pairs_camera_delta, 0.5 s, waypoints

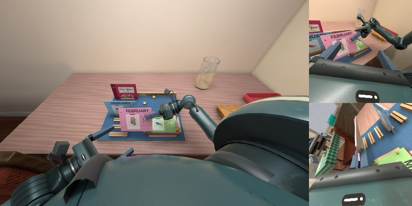R -31 69 518, -93 35 13, 5 -25 97, 3. L -122 127 360, 68 -37 63, 72 50 -49, 110. Base. Head -27 46. Camera 1332, 0 -69 -72

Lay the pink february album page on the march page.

R: position x=+98 y=-13 z=+40 rotation rx=-33.7 ry=+3.5 rz=+0.0 grip=-2 | L: position x=+0 y=+0 z=+0 | base forward=+0 left=+0 turn_left=+0.0 | head pan=+0.1 tilt=+0.0
